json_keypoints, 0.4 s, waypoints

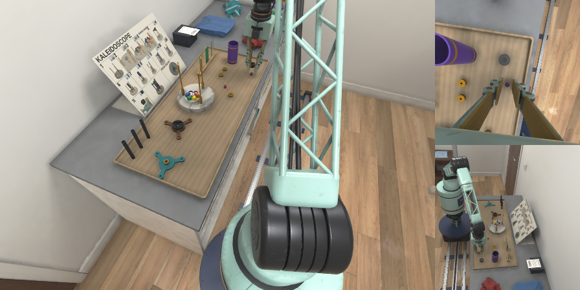R 701 -578 59, 0 0 -100, -86 -50 0, 29. Base. Camera 37 167 718, 46 -35 -82, -61 -79 0
{"arm": {"points": [701.4, -578.5, 178.8, 722.6, -566.1, 58.8, 680.2, -590.8, 58.8]}, "base": [0.0, 0.0, 0.000]}

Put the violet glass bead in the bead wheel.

{"arm": {"points": [700.4, -578.7, 157.4, 721.7, -566.4, 37.4, 679.3, -591.1, 37.4]}, "base": [-0.2, 0.0, 0.000]}
